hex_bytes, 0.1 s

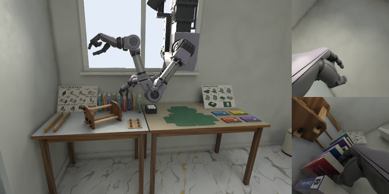R -237 474 1701, -8 96 26, -98 -3 -19, 35, tips 15 22 124, 23 72 125, 5 72 125, -11 40 66, -27 38 60. L -285 -4 863, -76 62 -19, 63 77 -5, 12, tips 15 -27 124, 22 -65 126, 5 -43 74, -11 -40 66, -27 -38 59. Base. Camera 1438, 1 28 96, 100 -2 0

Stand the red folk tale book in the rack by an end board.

800800800800800800A7D7FF8158008017ED7FF8007F27FF800800800800800800800800800800800800DE8800800800800800800800800800800800800800800800800800800
